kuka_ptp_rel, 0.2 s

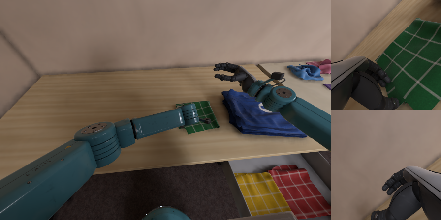R joints 31 62 -29 101 142 -10 12, 588 -266 1051, 34 94 0, 94 -34 0, 50, tips 15 14 124, 21 79 126, 4 79 126. L joints 68 -13 -85 61 21 -77 81, 533 -126 799, 2 0 -100, -100 -2 -2, 37, tips 15 -20 125, 21 -72 125, 4 -72 125. Torso joints 277. Base. Head -6 49. Camera 158 -8 1329, 66 -7 -75, -10 -99 0

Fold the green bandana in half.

R: PTP_REL {A1 0.07, A2 -0.08, A3 -0.03, A4 -0.15, A5 -0.01, A6 -0.09, A7 -0.02}
R: GRIP(50.0)
L: PTP_REL {A1 -0.41, A2 -0.42, A3 -0.15, A4 -1.31, A5 -0.30, A6 0.94, A7 -0.09}
L: GRIP(36.7)
